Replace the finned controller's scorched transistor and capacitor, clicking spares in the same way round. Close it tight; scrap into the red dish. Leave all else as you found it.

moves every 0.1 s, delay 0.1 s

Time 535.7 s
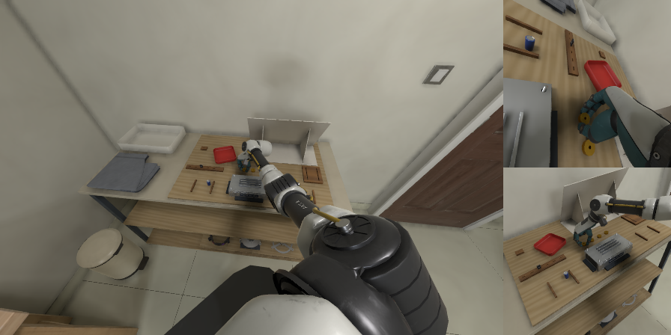C546 R489672414499600500423500564017t516531624i524562626m506563625r490543556l478542551e522604324 E461545

Rt500497500i500504500m500504500
Rt500492499i500510499m500509499r500499502l500499501
Rt499481500i500522499m500520500r500498504l501498503
R500498498t499484500i499518499m500516500r500497505l501498506
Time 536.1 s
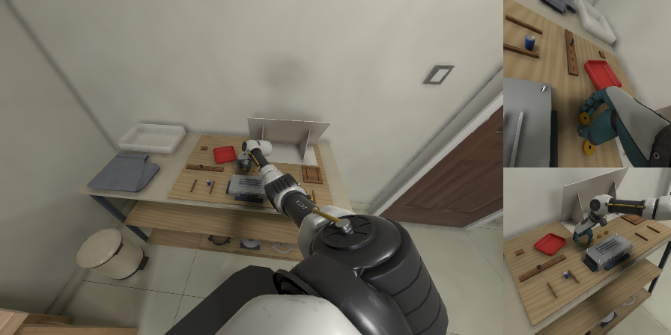C546 R489672414499600500423500564030t516525624i524570625m506570625r490543557l478541551e522604324 E461545

Ri499509500m500509500r500499506l500500504
Rl500499502
Rr500501503l500500502
Ri500499500r500500502
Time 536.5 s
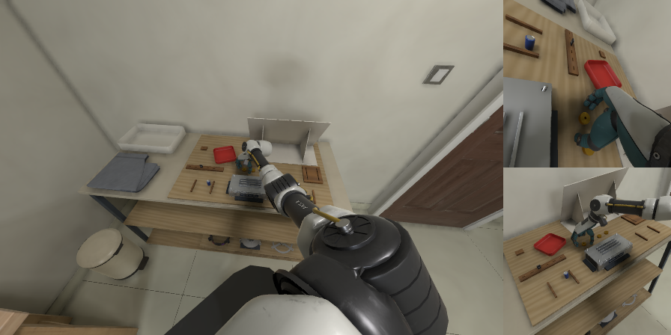C546 R489672414499600500423500564057t515511624i524584625m506583625r490541564l478540557e522604324 E461545

hold
R500492498r500499501l501500501
R500481498r500499501
R501466498l500500501
R501453497500501500500l500499501
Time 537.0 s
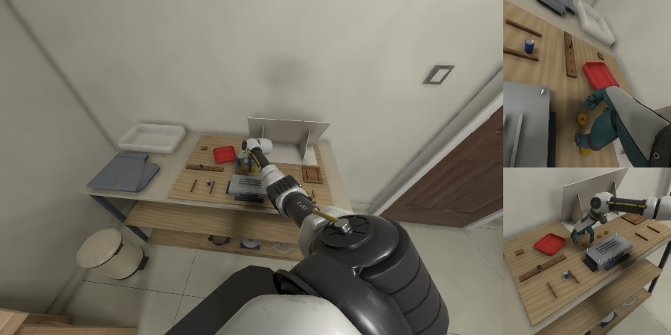C546 R489668414500600500423500564057t515511624i524583625m506583625r490540566l479540558e523605323 E461545

R502453491500506500500
R505468480499515499500
R506483470499523500500
R508490465500529500500
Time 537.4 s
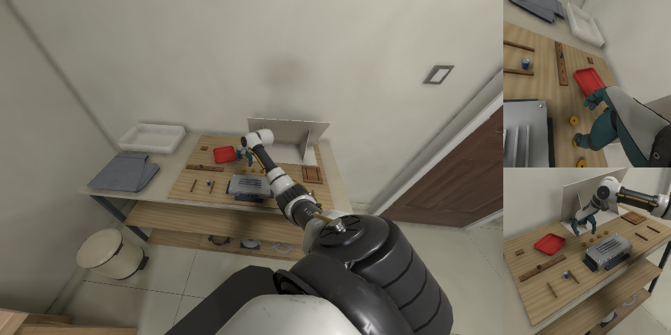C546 R490653409500600500432500573057t515511624i524583625m506583625r490540566l478539559e531611319 E461545

R509495457500535500500
R511499450499541500500
R511501451499541500500
R510501456500537500500
